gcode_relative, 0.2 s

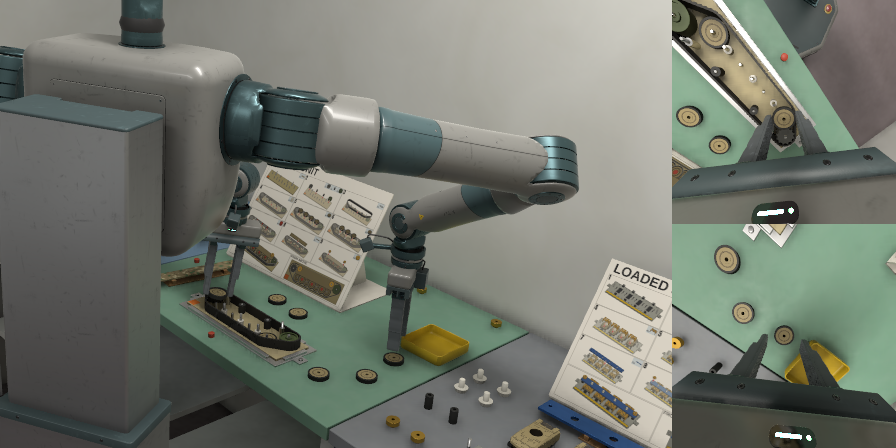R 452 -367 858, 0 1 -100, 100 2 0, 60. L 488 53 861, -7 13 -99, -51 85 15, 43. Base. Camera -1062 -639 1658, 90 25 -35, 30 -95 8

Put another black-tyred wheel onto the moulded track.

T1 G91 G1 X0.4 Y1.1 Z-15.4
T2 G91 G1 X0.2 Y1.0 Z-8.2 A0.0 B0.0 C0.0 S32.4
